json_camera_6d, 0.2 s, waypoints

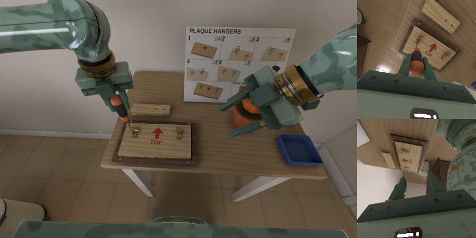R 120 2 347, -59 43 68, 24 90 -35, 56. L -168 -38 423, 0 59 81, 97 -20 15, 29. Base. Head 1 54. Camera 515, 0 -59 -80
{"right": {"position": [0.120, 0.002, 0.347], "rotation": [0.769, 0.042, 0.638, 0.243, 0.904, -0.353], "gripper": 0.056}, "left": {"position": [-0.168, -0.038, 0.423], "rotation": [-0.245, -0.787, 0.567, 0.969, -0.198, 0.145], "gripper": 0.029}, "base": [0.000, 0.000, 0.000], "head": [0.024, 0.935]}

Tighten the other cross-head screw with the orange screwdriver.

{"right": {"position": [0.120, 0.002, 0.347], "rotation": [0.769, 0.042, 0.638, 0.243, 0.904, -0.352], "gripper": 0.056}, "left": {"position": [-0.167, -0.038, 0.423], "rotation": [-0.584, -0.658, 0.476, 0.812, -0.474, 0.340], "gripper": 0.000}, "base": [0.000, 0.000, 0.000], "head": [0.024, 0.935]}
